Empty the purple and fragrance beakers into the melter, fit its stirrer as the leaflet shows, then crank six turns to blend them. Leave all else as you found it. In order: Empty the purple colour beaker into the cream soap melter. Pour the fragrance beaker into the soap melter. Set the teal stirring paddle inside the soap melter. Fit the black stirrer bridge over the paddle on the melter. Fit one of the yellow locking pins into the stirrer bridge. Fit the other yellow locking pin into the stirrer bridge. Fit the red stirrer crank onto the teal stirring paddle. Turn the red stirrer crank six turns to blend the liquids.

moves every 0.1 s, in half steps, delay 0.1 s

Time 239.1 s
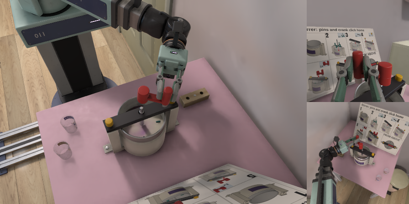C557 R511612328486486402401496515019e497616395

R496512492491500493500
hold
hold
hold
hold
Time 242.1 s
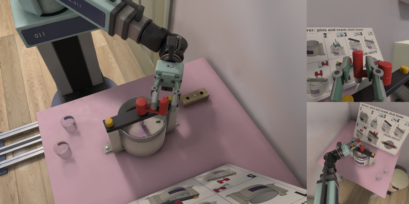C557 R510619327485482403401499515032e497623394

hold
R501498506
R503490525501500498500
R505482539507500498468
R504476537519502495500
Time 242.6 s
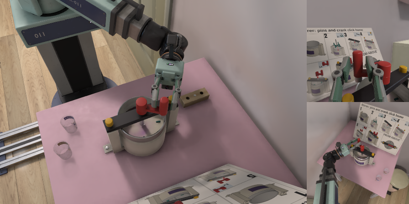C557 R511617331485484402401500515029e497622397

R500474523533502490500
R497470510543504488500
R495470506546504487500
R493470502546504487500
R490472500546504487500
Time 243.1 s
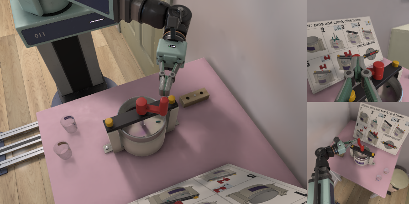C557 R510611333482515403402503519000e498604400

R486472499546506487500
R482474496546506487500
R481478492546506487500
R477480490546506487500
R479482488546506487500
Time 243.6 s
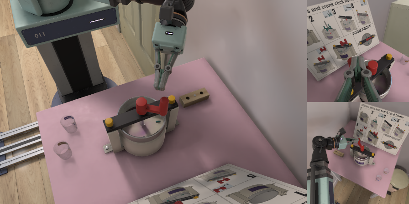C557 R506606332481548414403505525000e496585394

R477484487546508487500
R476488486546508487500
R474490485546508487500
R474494485547508489500
R474498485546510490500
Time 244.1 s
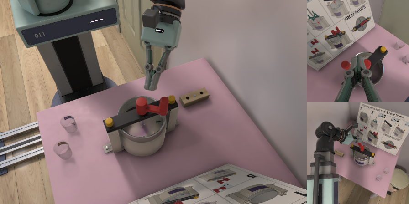C557 R500604329482575436405505532000e492570381

R474502485546510490500
R477508484546510490500
R481518488543508491500
R486530492536508493500
R492546497524504496500
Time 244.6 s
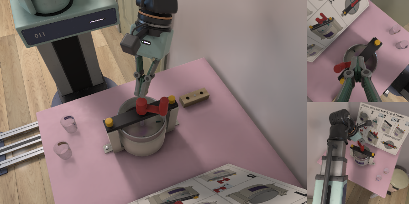C557 R496607326484591461408501538000e488563365

R496554499
R500546500
R500532500
R500528497
R498530496
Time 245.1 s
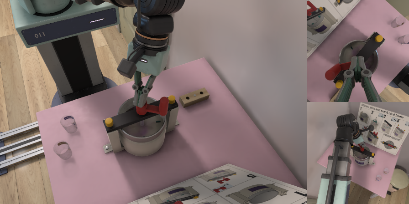C557 R496615326485593465408500539000e488569363

R497538495
R498546493
R498546493
hold
R504504495500500500500
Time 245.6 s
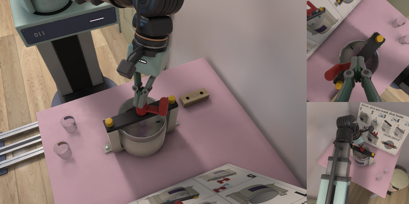C557 R496615326486592465408501539000e488570363

hold
hold
hold
hold
R501504496
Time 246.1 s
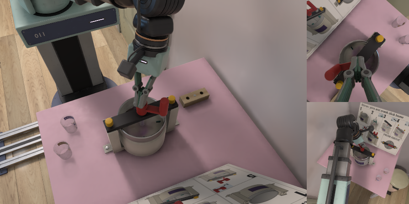C557 R496615326485593465408500539000e488569363

R500502497
R500500497
R500498500
hold
hold
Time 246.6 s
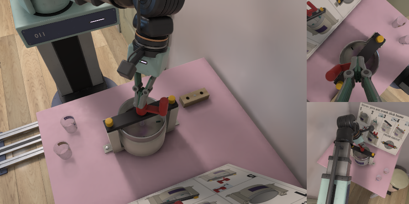C557 R496615326486592465408500539000e488569363

R497526498
R495550493
R495550493502500501500
R495552493
R502504494500500500500
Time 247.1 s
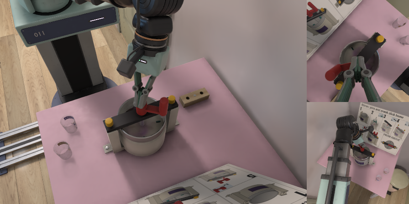C557 R496615326486592464408501539000e488570363

hold
R502504494
hold
hold
R502504497
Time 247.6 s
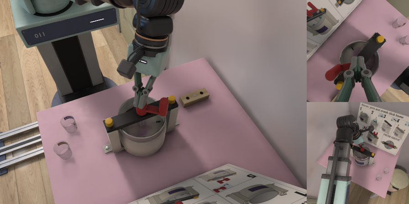C557 R496615326486592464408501539000e488569363

R501502498
R501500498
hold
hold
hold
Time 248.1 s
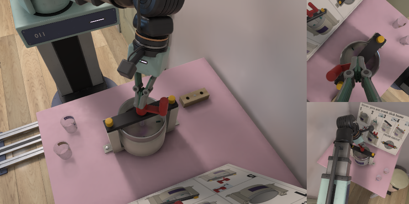C557 R496615326486592464408501539000e488569364

hold
hold
hold
hold
hold
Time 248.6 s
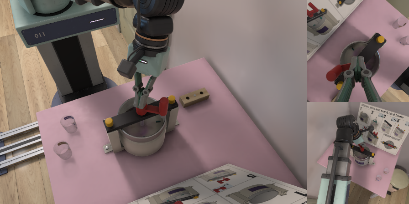C557 R496615326486592464408501539000e488569364

hold
hold
R499500502
R499498502
R498496503
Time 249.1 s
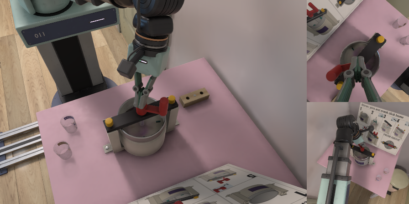C557 R496615326486592464408501539000e487569364

R498496503500500500539
hold
hold
hold
hold
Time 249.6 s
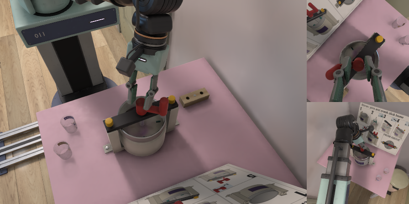C557 R496614326486592464408501539039e487569364

hold
R502504501
R502516504
R504528508
R504526508
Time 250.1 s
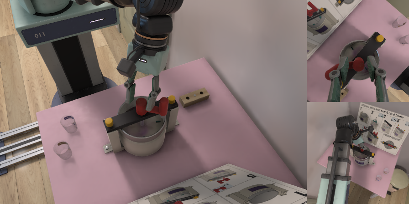C557 R496616327486592464408501539039e487570365

R501518506
R500508503
hold
hold
R500500500500500500461
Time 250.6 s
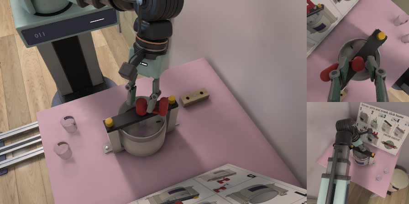C557 R497619328486592463408501539039e487572365

hold
hold
hold
hold
hold
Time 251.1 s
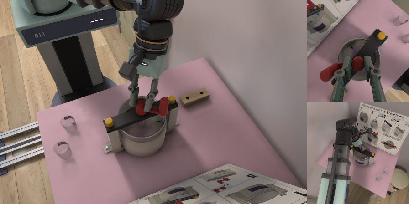C557 R497619328486592463408502539025e487572365

R500498500
R500492500
R500490500
hold
hold
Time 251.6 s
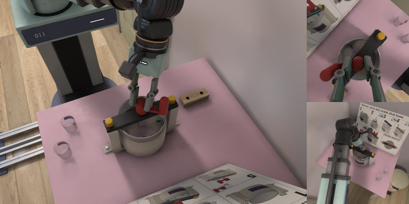C557 R497617327486592464408501539025e487571365

hold
hold
hold
hold
hold
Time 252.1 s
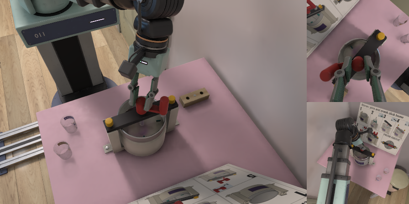C557 R497617327486592463408501539025e487571365

hold
hold
hold
hold
hold
